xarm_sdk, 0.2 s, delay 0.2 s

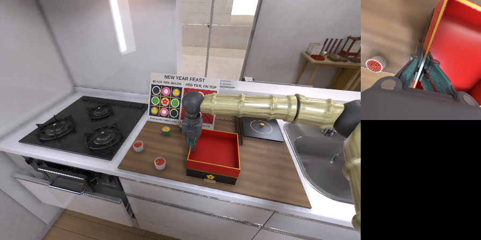R 656 24 102, 0 -2 -100, -10 -99 2, 4. Base. Camera 136 11 653, 78 10 -61, 13 -99 0
arm.set_servo_cartesian([656.3, 24.2, 101.9, 178.9, -0.1, -5.8])
arm.set_gripper_position(34)
base.move(0.0, 0.0, 0.0)

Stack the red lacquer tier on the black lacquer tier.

arm.set_servo_cartesian([656.8, 23.8, 94.5, 178.5, -0.1, -5.8])
arm.set_gripper_position(3)
